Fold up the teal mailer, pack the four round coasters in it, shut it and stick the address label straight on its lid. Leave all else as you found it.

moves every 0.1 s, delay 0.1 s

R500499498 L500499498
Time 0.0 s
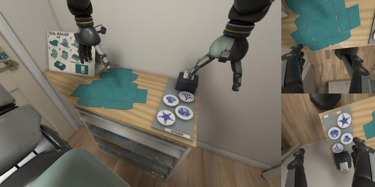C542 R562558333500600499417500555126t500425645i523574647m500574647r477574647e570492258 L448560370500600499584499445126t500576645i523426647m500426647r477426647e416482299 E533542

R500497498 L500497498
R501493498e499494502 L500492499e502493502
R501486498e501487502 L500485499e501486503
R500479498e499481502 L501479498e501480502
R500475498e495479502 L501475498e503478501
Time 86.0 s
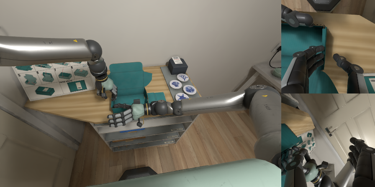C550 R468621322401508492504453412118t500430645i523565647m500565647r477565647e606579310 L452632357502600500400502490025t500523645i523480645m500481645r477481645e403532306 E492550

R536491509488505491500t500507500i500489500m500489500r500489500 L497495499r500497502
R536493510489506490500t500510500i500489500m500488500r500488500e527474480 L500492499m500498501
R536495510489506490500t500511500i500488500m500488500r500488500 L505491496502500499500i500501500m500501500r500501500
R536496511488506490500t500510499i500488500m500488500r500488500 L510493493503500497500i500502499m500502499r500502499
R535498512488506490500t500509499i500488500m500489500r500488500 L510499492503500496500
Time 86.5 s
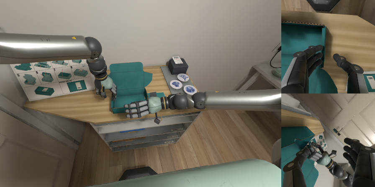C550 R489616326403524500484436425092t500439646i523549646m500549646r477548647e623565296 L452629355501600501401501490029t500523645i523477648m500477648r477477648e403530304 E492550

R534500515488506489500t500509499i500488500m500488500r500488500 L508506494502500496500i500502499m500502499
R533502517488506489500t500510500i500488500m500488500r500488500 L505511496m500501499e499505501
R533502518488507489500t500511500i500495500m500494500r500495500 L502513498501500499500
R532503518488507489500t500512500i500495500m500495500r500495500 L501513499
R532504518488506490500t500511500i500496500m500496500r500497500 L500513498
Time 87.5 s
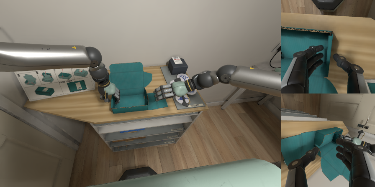C550 R527621347420560503442425468047t500465645i523529646m500529646r477529647e631553286 L456637353506600504401507490026t500523645i523479647m500479647r477478647e400534305 E492550

R523518523491505492500t500506499i500498500m500498500r500498500
R518523523493504493500t500515497i500493499m500493499r500493499
R513526521495503495500t500502500i500501500m500501500r500501500
R507531516497502496500
R503533511
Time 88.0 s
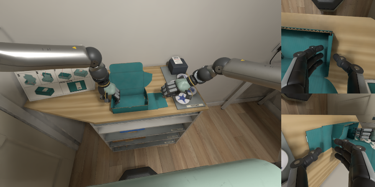C550 R539632359429570499431430484033t500474643i523525646m500525646r477525646e625553295 L456637353506600504401507490026t500523645i523479647m500479647r477478647e400534304 E492550

R500520505500500499500
hold
hold
hold
R499499499
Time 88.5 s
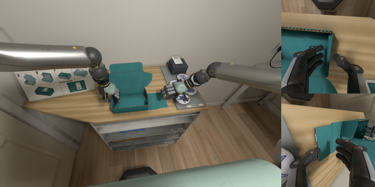C550 R540642362430572499429431486041t500470645i523529646m500529646r477529646e622557299 L456637353506600504401507490026t500523645i523479647m500479647r477478647e400534304 E492550

hold
L499500499
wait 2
L499499499t500499500i500503500m500502500r500502500
Lt500496500i500506500m500505500r500506500
hold
L499500499t500496500i500506500m500505500r500506500
Lt500496500i500506500m500505500r500506500
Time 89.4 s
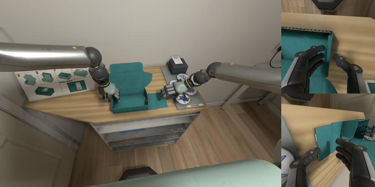C550 R540642362430572499429431486042t500470645i523529646m500529646r477529646e622557299 L456637353506600504401507490020t500521645i523483647m500483647r477482647e400534304 E492550

Lt500496500i500506500m500505500r500506500
Lt500496500i500506499m500505500r500506499
Lt500496500i500506499m500505500r500506499
Lt500496500i500506500m500505500r500505500
L499499499t500501500i500501500m500505500r500500501
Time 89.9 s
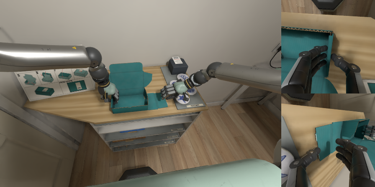C550 R540642362430572499429431486042t500470645i523529646m500529646r477529646e622557299 L456637353506600504401507490009t500516645i523490647m500489647r477490647e400534304 E492550

Lm500503500r500499500
Lt500490496i500506497m500504498r500505497
Lt500479491i500511495m500508496r500511495
Lt500473486i500514494m500512494r500514494
Li500514494m500512494
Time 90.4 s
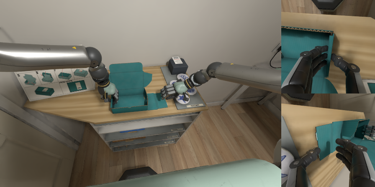C550 R540642362430572499429431486042t500470645i523529646m500529646r477529646e622557299 L456637353506600504401507490005t500514645i523492647m500492647r477492646e400534304 E492550

Lm500513494
Lt500476487
Li500514493
L499500499
L498503500
L497506501500500499500
L495506500501500495500
L492506500501500490500
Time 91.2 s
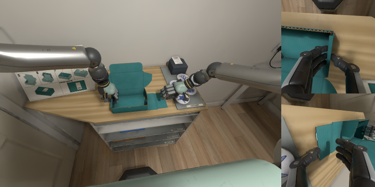C550 R539642363430571499429431486042t500470645i523529646m500529646r477529646e622557300 L455638354508600505401508490003t500513644i523493646m500492646r477492646e400535305 E492550

L490507500501500488500
L490507499501499489500
L493507499501499493500
R499500499 L496507499500500497500
R494499498
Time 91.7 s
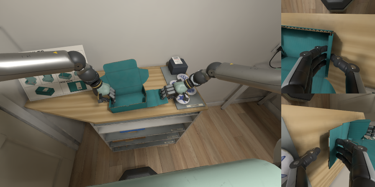C550 R540642363430572499429431486042t500470645i523529646m500529646r477529646e622557300 L453638354525596507404526490003t500513644i523492646m500492646r477491646e388539299 E492550

R487498497
R483498496
R484497496 L498507499500500501500
R490495498e497496505 L501507499499500506500
R495493499 L504507500498499511500
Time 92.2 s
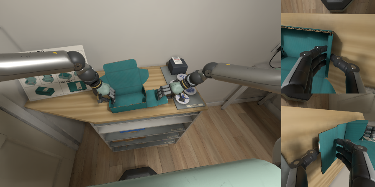C550 R533641362430572499429431486042t500470645i523529646m500529646r477529646e621557301 L453638354525597507404525491003t500513644i523492646m500492646r477491646e388539298 E492550

R498492500 L505508500498499513500
R498491499 L505508500498500512500
R491485499 L502508499499500508500
R483480498
R478474497
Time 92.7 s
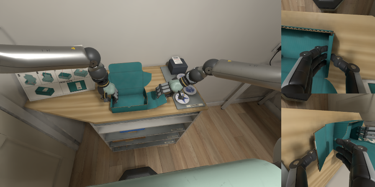C550 R530635361430572499429431486043t500468645i523529646m500529646r477529646e620555301 L455637354507600505401507490003t500513644i523493646m500492646r477492646e399536305 E492550

R477472497500500499500 L499508499
R475474497500501497500
R471477496500501496500t500502500
R468482496500500495500
R466486496500500495500t500503500e479488519
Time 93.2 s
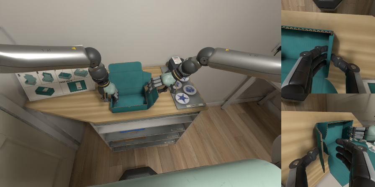C550 R517622360434575500426434486043t500468645i523529646m500529646r477529646e617550305 L455638355507600505401507490003t500513644i523493646m500492646r477492646e400536305 E492550

R464489496501500495500e475487520
R464493496501500495500
R465501497501501495500
R468508497501501494500t500502500
R471517497501501491500
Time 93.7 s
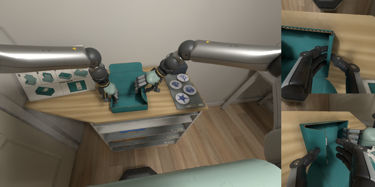C550 R499620358442582501419443486043t500469645i523529646m500529646r477529646e604545316 L456638355507600505401507490003t500513644i523493646m500492646r477492646e400536305 E492550

R476525497501501489500
R484532498501501487500e461500518
R491533499502501487500e465499514
R497520499501501492500e478501508 Le504503502
R500507499
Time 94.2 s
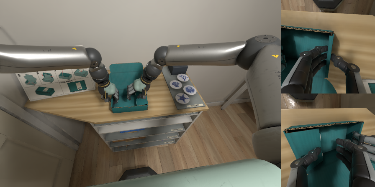C550 R490634357461592504409462486040t500472645i523529646m500529646r477529646e585544326 L456637355507600505401508490003t500513644i523493646m500492646r477492646e400535305 E492550

Rt500498500 L499508498499500501500
hold
R502497500t500500501i500499500m500499500r500499500
R511478502500500504500i500500501m500500501r500500501
R523459504499499509500t500506499i500497500m500497500r500497500
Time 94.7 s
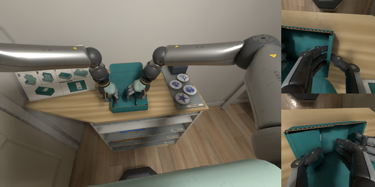C550 R491633357461592504409462487038t500474644i523529646m500529646r477529646e584545326 L456638354507600505401507490003t500513644i523493646m500492646r477492646e401535305 E492550

R537459505499499511500t500514495i500492498m500492498r500492498
R547469506499499510500t500519493i500489497m500489497r500488497
R554483507499499508500t500495501i500499500m500499500r500499500e545499470
R552493507499499507500
R531499504t500487504
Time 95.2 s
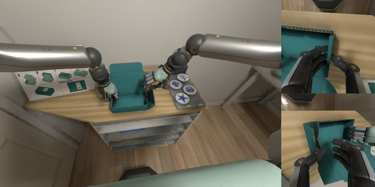C550 R514617360446584502417446486021t500483642i523522645m500522645r477521645e608542312 L456637355507600505401507490003t500513644i523493646m500492646r477492646e400535305 E492550

R511500502m500502501
hold
hold
hold
hold
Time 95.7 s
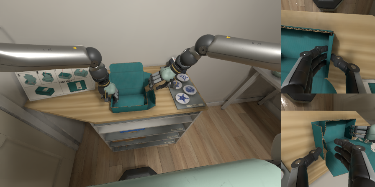C550 R520616361444583501418444486034t500474645i523525646m500525647r477525646e614543308 L456637355507600505401507490003t500513644i523493646m500492646r477492646e401535305 E492550

R517503501500500503500
R534508503500500506500
R539518503499500509500
R529526502499500509500
R511531501499500508500
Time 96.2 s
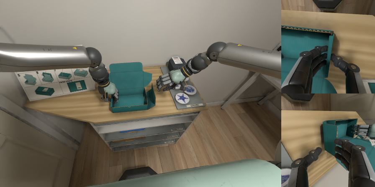C550 R533622362435576501424436487034t500474645i523525646m500525647r477525646e621547301 L455637355506600505401507490003t500513644i523493646m500492646r477492646e400535305 E492550

R493530499499500507500
R479519497e492509509
R471503497
R468492497501501497500
R468491496501501495500
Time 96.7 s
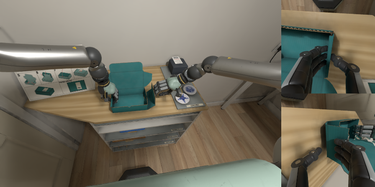C550 R525631362430571500429430488034t500474645i523525646m500525647r477525646e620553302 L456637355507600505401507490003t500513644i523493646m500492646r477492646e400535305 E492550

R468493496501501493500
R468498496501501491500
R471502496501501490500i500501501
R475504496501501488500e471487523
R481506497501501485500e466486523
